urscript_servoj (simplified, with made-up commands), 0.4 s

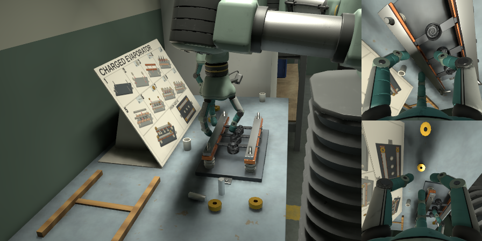R joints 98 44 -97 103 -118 106 43, 499 -233 965, 0 0 -100, -95 32 0, 40, tips 0 -28 147, 25 14 147, -24 14 147. L joints 100 4 -106 96 -108 88 -116, 442 -55 918, 0 0 -100, -100 0 0, 58, tips 0 37 147, 32 -18 147, -32 -19 147. Torso joints 351. Base. Camera 272 738 1289, 31 -87 -39, -95 -30 -8
right: servoj([1.7177, 0.7744, -1.6933, 1.7916, -2.0638, 1.8505, 0.7493])
right: rq_move(183)
right: set_thumb([0.000, -0.028, 0.147])
right: set_index([0.025, 0.014, 0.147])
right: set_middle([-0.024, 0.014, 0.147])
left: servoj([1.7383, 0.0761, -1.8470, 1.6759, -1.8817, 1.5341, -2.0307])
left: rq_move(152)
left: set_thumb([0.000, 0.037, 0.147])
left: set_index([0.032, -0.018, 0.147])
left: set_middle([-0.032, -0.019, 0.147])
set_torso([0.351])
set_base([0.000, 0.000, 0.0000])

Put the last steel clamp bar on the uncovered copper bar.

right: set_thumb([0.000, -0.027, 0.146])
right: set_index([0.025, 0.014, 0.146])
left: servoj([1.7383, 0.0696, -1.8444, 1.6838, -1.8834, 1.5345, -2.0168])
set_base([0.000, 0.000, 0.0001])
